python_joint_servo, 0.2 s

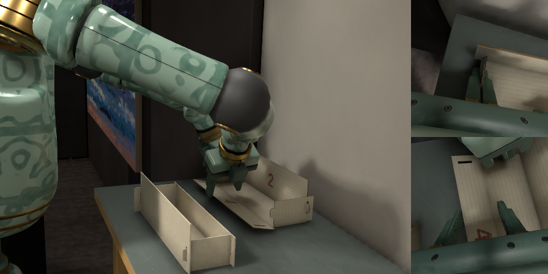R joints 67 40 -89 89 -114 49 -43, 515 -115 893, 23 49 -84, 96 -26 12, 60. L joints 74 -4 -97 47 -141 62 34, 612 -32 884, 45 -10 -89, -25 -97 -1, 1. Torso joints 397. Base. Camera -200 -958 1275, 60 77 -23, 79 -61 3
right.servo_j([1.167, 0.692, -1.546, 1.557, -1.994, 0.849, -0.749])
right.gripper.move(0.060)
left.servo_j([1.283, -0.062, -1.693, 0.829, -2.467, 1.078, 0.586])
left.gripper.move(0.001)
torso.move(0.397)
base.move(0.000, 0.000, 0.000)

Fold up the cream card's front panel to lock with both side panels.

right.servo_j([1.194, 0.693, -1.535, 1.549, -1.975, 0.870, -0.768])
right.gripper.move(0.059)
left.servo_j([1.283, -0.058, -1.693, 0.839, -2.461, 1.078, 0.575])
left.gripper.move(0.000)
